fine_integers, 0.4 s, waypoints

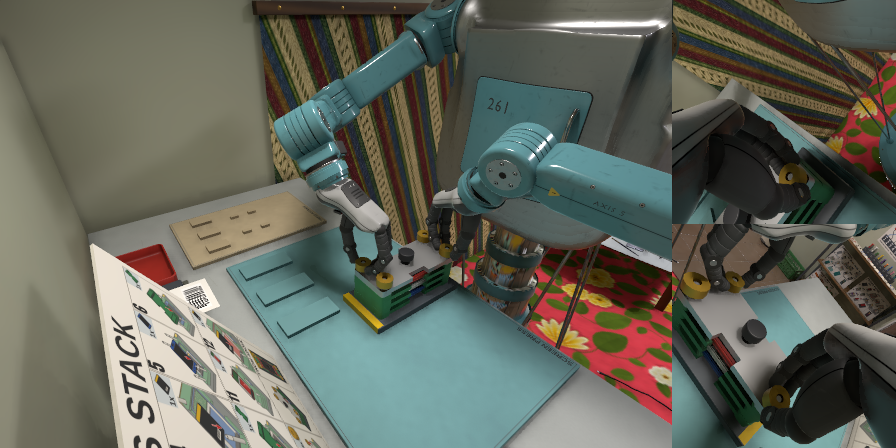R 454 -26 98, 0 -1 -100, -28 96 -1, 18, tips 15 31 124, 24 64 125, 6 65 124. L 312 29 98, 1 1 -100, 26 96 1, 18, tips 17 -30 124, 24 -63 125, 6 -63 125. Base. Camera 752 323 443, -49 -70 -52, -82 57 0
45414,-2648,9766,-4471,31070,-180,1847,1516,3143,12354,2360,6434,12477,638,6548,12448,31179,2907,9798,4174,31094,135,1838,1679,-2963,12424,2364,-6256,12499,632,-6346,12483,0,0,0

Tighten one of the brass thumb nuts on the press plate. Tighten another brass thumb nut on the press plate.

45321,-2388,9800,9826,29868,-79,1352,1560,3088,12314,2341,6496,12454,654,6566,12383,31300,2725,9888,17810,25870,-6,485,1675,-2875,12422,2358,-6250,12579,640,-6274,12500,1,7,1
